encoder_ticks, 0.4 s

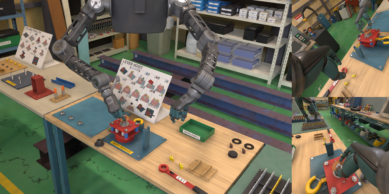R joints 28 41 -57 96 43 -40 51, 505 -93 136, -15 47 -87, 99 12 -11, 20, tips 16 24 124, 15 72 125, 6 45 62, -10 43 56. L joints 62 25 -68 48 98 -60 -63, 667 165 215, -1 0 -100, -32 95 1, 17, tips 15 -25 125, 15 -70 125, 6 -43 74, -10 -40 66. Torso joints 607. Base. Camera 1833 -68 947, -88 6 -46, 6 100 2
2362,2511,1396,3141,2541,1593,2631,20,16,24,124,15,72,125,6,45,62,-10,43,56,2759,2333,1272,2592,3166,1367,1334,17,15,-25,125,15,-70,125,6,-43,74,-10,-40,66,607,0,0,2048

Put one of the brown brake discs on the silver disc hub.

2372,2496,1387,3107,2571,1592,2610,5,16,32,122,16,64,123,6,45,62,-10,43,56,2759,2333,1273,2591,3166,1367,1333,17,15,-25,125,15,-69,125,6,-44,74,-10,-40,66,607,0,0,2048
